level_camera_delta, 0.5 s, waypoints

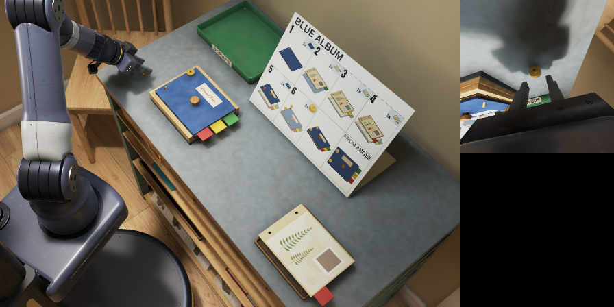R -275 1153 1049, 50 79 35, -58 0 82, 38. Base. Camera 1196, -1 84 53, 100 1 0

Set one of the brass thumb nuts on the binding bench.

R510504506462501555500 B500500500
